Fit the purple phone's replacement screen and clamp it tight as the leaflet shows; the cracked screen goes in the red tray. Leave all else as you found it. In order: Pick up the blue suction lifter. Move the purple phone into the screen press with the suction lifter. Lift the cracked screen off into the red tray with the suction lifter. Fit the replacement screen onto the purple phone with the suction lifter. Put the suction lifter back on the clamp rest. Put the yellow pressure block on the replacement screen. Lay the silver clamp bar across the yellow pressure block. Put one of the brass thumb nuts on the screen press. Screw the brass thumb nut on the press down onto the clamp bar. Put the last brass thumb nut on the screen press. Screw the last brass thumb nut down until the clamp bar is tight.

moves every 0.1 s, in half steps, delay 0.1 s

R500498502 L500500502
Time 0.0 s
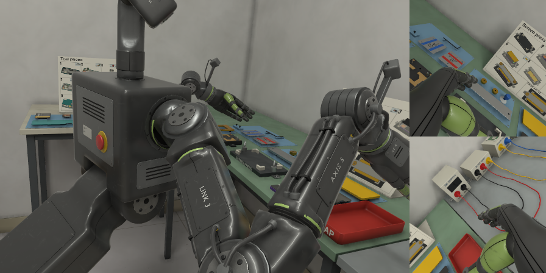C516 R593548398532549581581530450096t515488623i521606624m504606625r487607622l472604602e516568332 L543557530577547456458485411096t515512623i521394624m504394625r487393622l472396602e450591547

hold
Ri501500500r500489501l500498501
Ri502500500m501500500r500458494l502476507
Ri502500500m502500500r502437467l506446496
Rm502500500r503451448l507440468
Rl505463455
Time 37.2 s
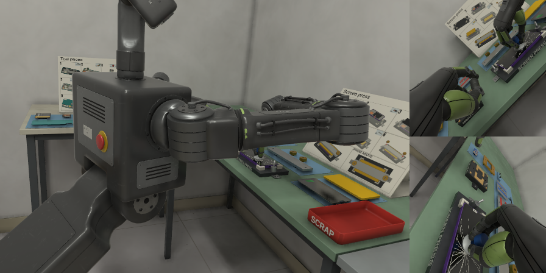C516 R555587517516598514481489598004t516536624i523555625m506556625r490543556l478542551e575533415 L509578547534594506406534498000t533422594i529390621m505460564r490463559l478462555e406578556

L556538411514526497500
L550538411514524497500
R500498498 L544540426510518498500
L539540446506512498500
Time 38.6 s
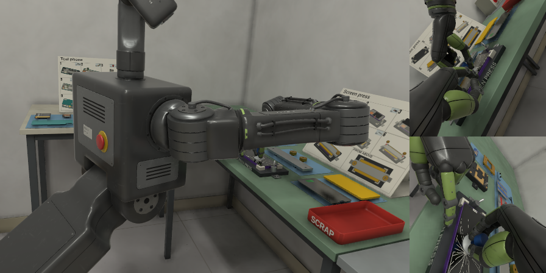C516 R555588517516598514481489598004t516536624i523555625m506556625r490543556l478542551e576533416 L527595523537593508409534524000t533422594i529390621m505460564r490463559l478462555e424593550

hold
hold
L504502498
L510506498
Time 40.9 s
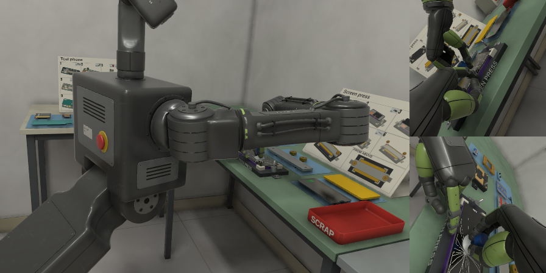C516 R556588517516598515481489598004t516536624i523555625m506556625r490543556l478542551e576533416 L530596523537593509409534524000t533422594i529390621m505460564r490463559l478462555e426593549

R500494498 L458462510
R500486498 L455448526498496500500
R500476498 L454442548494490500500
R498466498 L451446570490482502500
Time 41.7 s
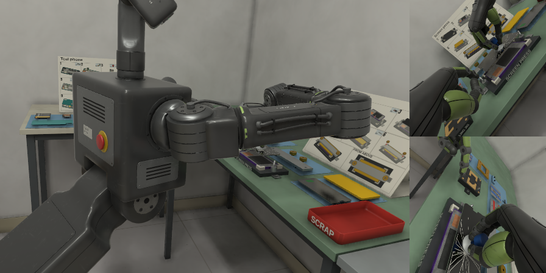C516 R555576517516598515481488598004t516536624i523555625m506556625r490543556l478542551e575527414 L509576548535594506406535498000t533422594i529390621m505460564r490463559l478462555e404575557

R500478498 L423452564494464500500e418438492
R500490498 L419452556496462500500e411434482
L418452548496460502500e425446478
L420454542498460502500e455490476
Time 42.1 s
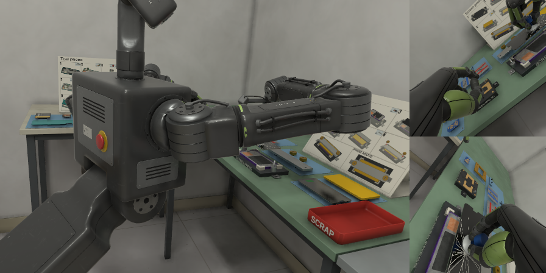C516 R555573517516598515481488598004t516536624i523555625m506556625r490543556l478542551e575526415 L491565561533594511411535470000t533422594i529390621m505460564r490463559l478462555e386562553

L420458540500460500500
L414456540500458500500
L408454540500456502500
L406452539500454502500
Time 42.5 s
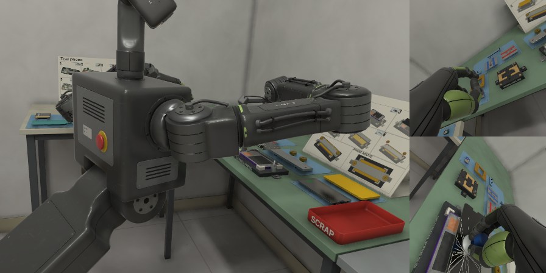C516 R555573517516598515481489598004t516536624i523555625m506556625r490543556l478542551e575526415 L473556570528594520424535445000t533422594i529390621m505460564r490463559l478462555e383569549

L406452539500454502500
L406452539500454502500
L410454536500456502500
L419458532500460502500
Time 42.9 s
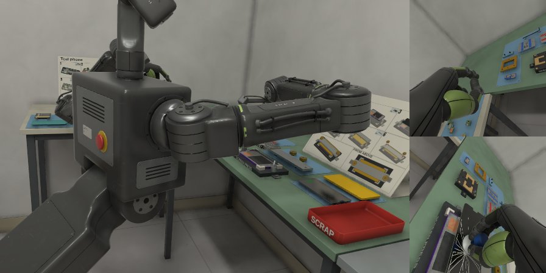C516 R555573517516598515481489598004t516536624i523555625m506556625r490543556l478542551e575526415 L453546578521594527445534424000t533422594i529390621m505460564r490463559l478462555e382569549

L433466527500466502500
L453476518500476502500e492486500
L473484511500486502500e490488498
Le494492498
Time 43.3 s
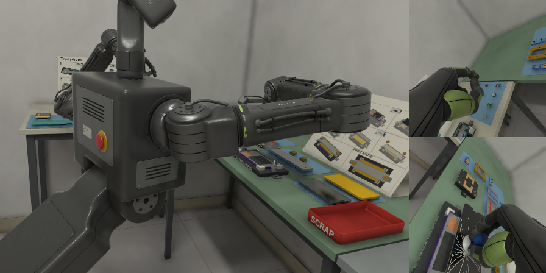C516 R555573517516598515481489598004t516536624i523555625m506556625r490543556l478542551e575526414 L442541583515594530460534415000t533422594i529390621m505460564r490463559l478462555e381565549

Rt500517493i498492497
hold
hold
L500498498
hold
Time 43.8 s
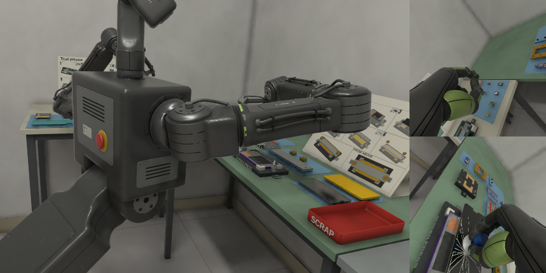C516 R555573517516598515481489598004t516536624i523555625m505556625r490543556l478542551e575526414 L442541583514594530460533415000t533422594i529390621m505460564r490463559l478462555e380565549

hold
L502496496
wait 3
B500501500
B502507498
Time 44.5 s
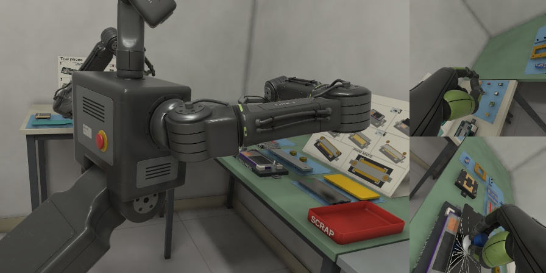C516 R555573517516598515481489598004t516536624i523555625m505556625r490543556l478542551e574526415 L442541583514594530460533415000t533422594i529390621m505460564r490463559l478462555e380565549

B505517496
B508529493
B511539491
L496504508500500498500 B513548489
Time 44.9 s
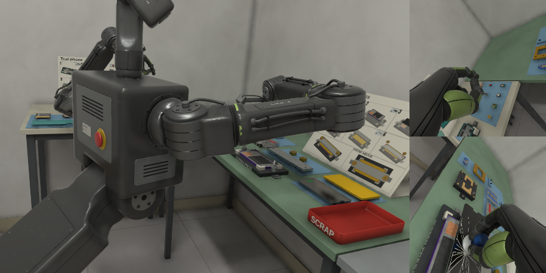C516 R553573523516598515483488598004t516536624i523555625m505556625r490543556l478542551e569526423 L441540590514594530459534415000t533422594i529390621m505460564r490463559l478462555e378565561

B515554487
B517558486
R500498500 B518560485
B518561485
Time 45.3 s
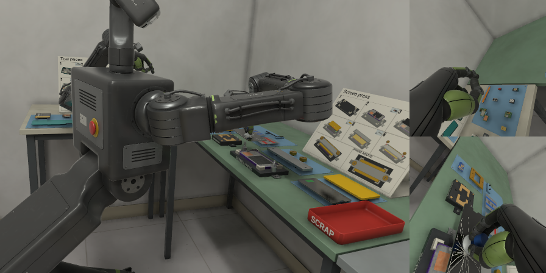C516 R546573542517598514486488598004t516536624i523555625m505556625r490543556l478542551e558526441 L436541614516594530456534417000t533422594i529390621m505460564r490463559l478462555e373565587

B517560486
B516557487
B514551488
B512543489
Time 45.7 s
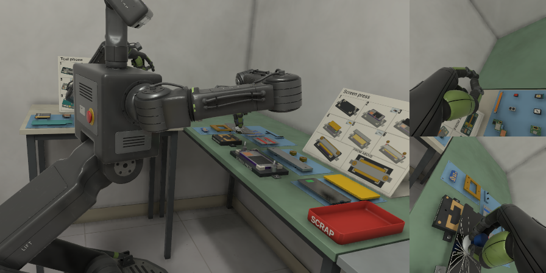C516 R540573563517598513491489599004t516536624i523555625m505556625r490543556l478542551e548526460 L433541639518594529452534419000t533422594i529390621m505460564r490463559l478462555e368565613

B510534492
Rt499517494i499493497 B507525494
B504514497
hold
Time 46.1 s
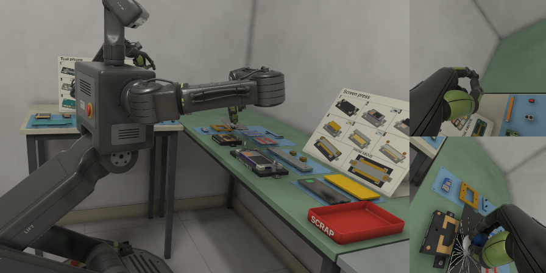C516 R537573574517598512493489599004t515536624i523555625m506556625r490543556l478542551e544526469 L432541652518594528450534420000t533422594i529390621m505460564r490463559l478462555e367565626

hold
hold
hold
hold
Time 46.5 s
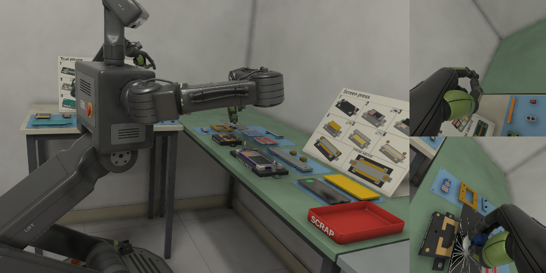C516 R537573573517598513493488599004t515536624i524554625m506556625r490543556l478542551e544526469 L432541652518594529450534420000t533422594i529390621m505460564r490463559l478462555e367565626

hold
hold
hold
hold
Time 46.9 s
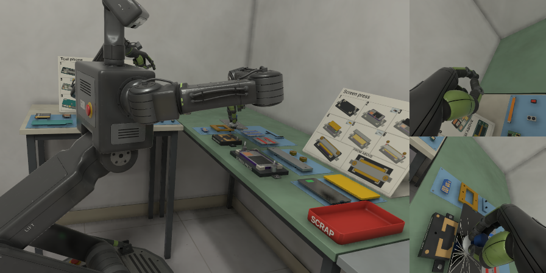C516 R537573574518598513493489599004t515536624i524554625m506556625r490543556l478542551e544526469 L432541652518594529451534420000t533422594i529390621m505460564r490463559l478462555e367565626

L500498498
R504498490502502500500
R509496476502506500500
R518496451504512500500
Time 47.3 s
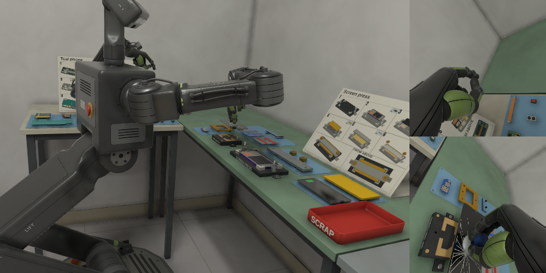C516 R537573573518598513494488599004t515536624i524554625m506556625r490543556l478542551e544526467 L432541653518594529451534420000t533422594i529390621m505460564r490463559l478462555e367565626

R525494431506518500500
R532494410508522500500
R537494400508526500500e481512395
R539494396506528500500e473512395
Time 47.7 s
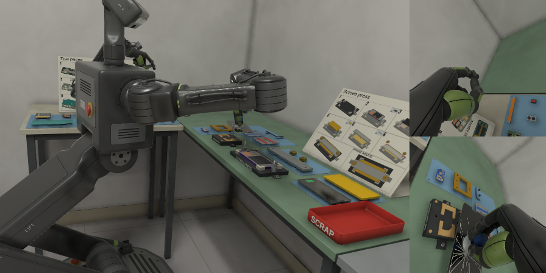C516 R543572557520597515508483598004t515536624i524554625m506556625r490543556l478542551e541529448 L432541652518594529450534420000t533422594i529390621m505460564r490463559l478462555e367565626

R539494396506528500500e465516398
R539496394506528500500e457522402
R539496394506528500500e449522404
R539496396504528500500
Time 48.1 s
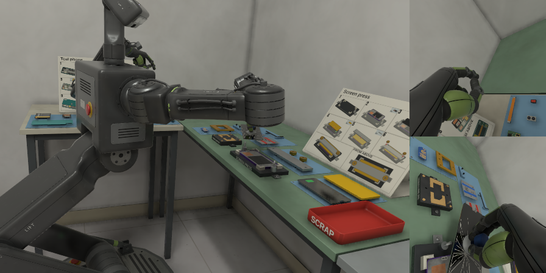C516 R551571535524596515528478594004t515536624i524554625m506556625r490543556l478542551e532533426 L432541652518594529450534420000t533422594i529390621m505460564r490463559l478462555e367566625

R539498396502528500500
R539498398502528498500
R539500398502528498500t501518494m500489495
R539502398500530500500
